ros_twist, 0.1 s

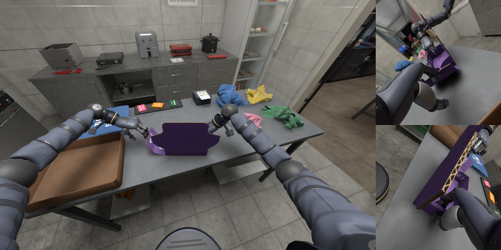R 549 -127 871, 2 -7 -100, 6 100 -7, 5, tips 16 37 123, 23 57 125, 6 57 123, -10 43 54, -22 42 50. L 573 217 917, -1 -29 -96, 6 95 -29, 52, tips 15 -12 125, 24 -80 125, 6 -78 125, -10 -40 66, -21 -39 60. Base. Camera 129 -4 1418, 72 -5 -70, -7 -100 0

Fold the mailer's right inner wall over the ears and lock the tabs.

right_twist: {linear: {x: 0.000, y: 0.000, z: 0.000}, angular: {x: 0.00, y: 0.00, z: 0.00}}
right_gripper: {position: 0.000}
right_thumb: {thumb_x: 0.000, thumb_y: 0.000, thumb_z: 0.000}
right_index: {index_x: 0.000, index_y: 0.000, index_z: 0.000}
right_middle: {middle_x: 0.000, middle_y: 0.000, middle_z: 0.000}
right_ring: {ring_x: 0.000, ring_y: 0.000, ring_z: 0.000}
right_little: {little_x: 0.000, little_y: 0.000, little_z: 0.000}
left_twist: {linear: {x: -0.012, y: -0.112, z: 0.065}, angular: {x: -0.12, y: -0.02, z: 0.00}}
left_gripper: {position: 0.052}
left_thumb: {thumb_x: 0.001, thumb_y: -0.025, thumb_z: -0.001}
left_index: {index_x: 0.000, index_y: 0.000, index_z: 0.000}
left_middle: {middle_x: 0.000, middle_y: -0.009, middle_z: 0.001}
left_ring: {ring_x: 0.000, ring_y: 0.000, ring_z: 0.000}
left_little: {little_x: 0.000, little_y: 0.000, little_z: 0.000}
cmd_vel: {linear: {x: 0.000, y: 0.000}, angular: {z: 0.00}}
